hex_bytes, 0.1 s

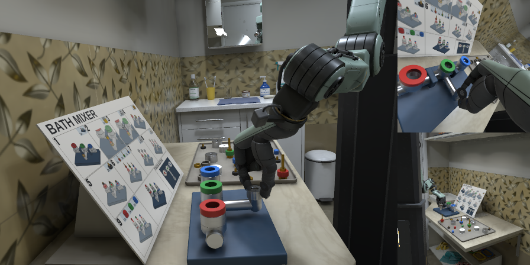R 100 252 538, 0 100 0, -46 0 89, 13, tips 13 33 148, 20 78 150, 8 54 76, -14 52 67. Base. Camera 337, -2 23 97, 100 7 0

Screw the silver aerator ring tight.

7FC7FB7FF7FE7FE809FFF7B376182E7EA88782D800800800800800800800800800
